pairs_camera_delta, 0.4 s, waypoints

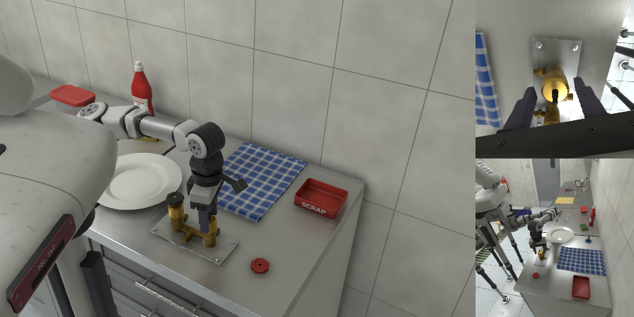R -70 145 1099, -1 82 57, -25 55 -79, 55. Base. Camera 841, 1 -82 -57

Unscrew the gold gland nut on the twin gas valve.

position x=+0 y=+12 z=+8 rotation rx=+0.0 ry=+2.4 rz=+1.7 grip=-3 | base forward=+0 left=+0 turn_left=+0.0
